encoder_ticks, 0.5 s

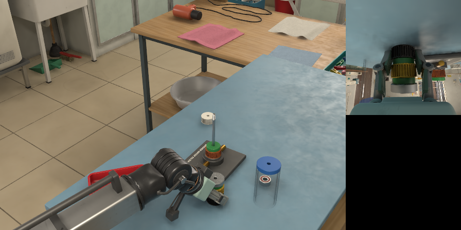R joints 14 96 134 133 5 -56 -7, 896 -197 20, 64 -9 -77, 14 99 0, 44. Torso joints 449. Base. Camera 219 -646 788, 64 55 -54, 63 -77 -4
2210,3139,134,133,2104,1409,1964,44,449,0,0,2048

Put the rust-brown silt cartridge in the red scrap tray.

2210,3143,131,131,2105,1405,1963,63,449,0,0,2048
